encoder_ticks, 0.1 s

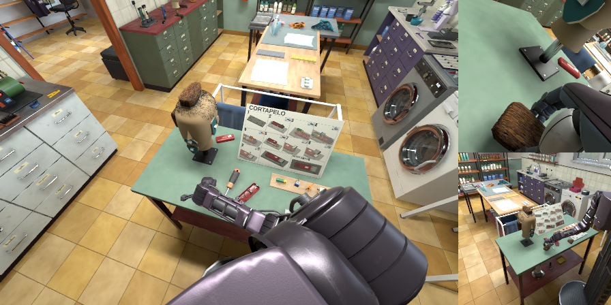R joints 5 11 -27 85 -22 -68 69, 445 -151 916, 0 0 -100, 82 -57 -1, 34, tips 12 15 104, 20 63 105, 5 61 105, -8 33 50, -18 33 45. Torso joints 938. Base. Head -35 53. Camera 111 -44 1651, 50 -34 -80, -57 -82 0
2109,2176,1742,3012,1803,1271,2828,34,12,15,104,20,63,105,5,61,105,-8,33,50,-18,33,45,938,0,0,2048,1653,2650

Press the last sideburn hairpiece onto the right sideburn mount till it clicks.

2109,2176,1742,3013,1803,1270,2827,20,15,42,96,18,48,101,5,48,100,-8,33,49,-18,34,44,938,0,0,2048,1653,2650
